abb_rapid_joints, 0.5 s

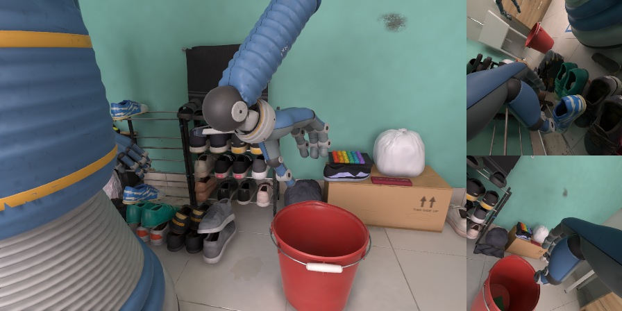R joints 93 47 -16 138 -19 111 -10, 298 -598 486, 30 -34 -89, 82 -39 42, 81, tips 26 21 199, 37 128 200, 7 128 200, -22 129 194. L joints 88 4 0 80 -90 45 -22, 611 164 286, 38 -13 -92, 24 97 -4, 108, tips 27 -8 198, 37 -142 200, 7 -142 200, -22 -143 194. Torso joints 6. Camera -374 -609 771, 90 25 -36, 25 -97 -6
T_ROB_R: MoveAbsJ [93.1,46.8,-15.9,138.3,-18.6,110.7,-10.0], vmax, fine, tool0;
T_ROB_R: g_MoveTo 81.1;
T_ROB_R: Set_thumb [26.0,21.3,198.6];
T_ROB_R: Set_index [37.4,128.5,200.1];
T_ROB_R: Set_middle [7.0,128.1,199.7];
T_ROB_R: Set_ring [-21.8,128.9,193.8];
T_ROB_L: MoveAbsJ [88.3,4.4,-0.2,79.6,-90.0,44.5,-22.1], vmax, fine, tool0;
T_ROB_L: g_MoveTo 107.6;
T_ROB_L: Set_thumb [26.8,-8.3,198.4];
T_ROB_L: Set_index [36.9,-142.0,199.9];
T_ROB_L: Set_middle [7.2,-141.6,199.5];
T_ROB_L: Set_ring [-21.9,-142.9,193.6];
Set_torso [6.0];

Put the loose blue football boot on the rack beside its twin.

T_ROB_R: g_MoveTo 81.2;
T_ROB_R: Set_thumb [26.0,21.4,198.6];
T_ROB_R: Set_index [37.4,128.7,200.1];
T_ROB_R: Set_middle [7.0,128.8,199.7];
T_ROB_R: Set_ring [-21.8,129.1,193.8];
T_ROB_L: MoveAbsJ [84.0,3.0,-1.1,73.1,-91.6,44.9,-17.7], vmax, fine, tool0;
T_ROB_L: g_MoveTo 108.0;
T_ROB_L: Set_thumb [26.9,-8.0,198.4];
T_ROB_L: Set_index [36.9,-142.1,199.9];
T_ROB_L: Set_middle [7.2,-141.7,199.5];
T_ROB_L: Set_ring [-21.9,-143.0,193.6];
